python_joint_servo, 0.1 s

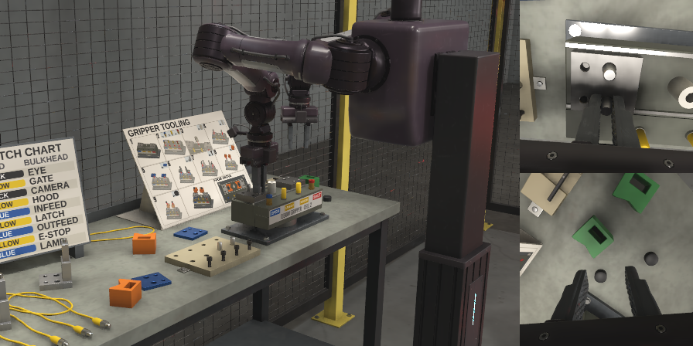R joints 105 42 -121 82 -70 14 -6, 551 -291 161, 0 0 -100, -70 -71 0, 38. L joints 98 21 -115 103 -67 2 -9, 429 62 117, -1 0 -100, 0 -100 0, 11. Torso joints 847. Base. Camera -737 1559 657, 59 -76 -25, -79 -62 1
right.servo_j([1.827, 0.735, -2.120, 1.428, -1.222, 0.239, -0.107])
right.gripper.move(0.038)
left.servo_j([1.704, 0.367, -2.012, 1.793, -1.164, 0.037, -0.163])
left.gripper.move(0.011)
torso.move(0.847)
base.move(0.000, 0.000, 0.000)

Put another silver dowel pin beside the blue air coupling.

left.gripper.move(0.026)
